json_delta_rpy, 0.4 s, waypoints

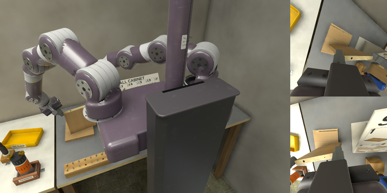R 529 198 991, 28 13 -95, 7 -99 -12, 0. L 501 383 989, 34 -32 -89, 14 -92 38, 0. Base. Camera -429 237 1659, 76 -31 -57, -39 -92 -2

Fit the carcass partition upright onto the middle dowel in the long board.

{"right": {"position": {"x": 6.3, "y": 5.2, "z": -7.3}, "rotation": {"roll": 0.6, "pitch": 0.1, "yaw": 0.0}}, "left": {"position": {"x": 6.3, "y": -4.6, "z": -7.3}, "rotation": {"roll": -0.7, "pitch": 0.4, "yaw": -0.2}}, "base": {"forward": -0.1, "left": -0.2, "turn_left": 0.0}}
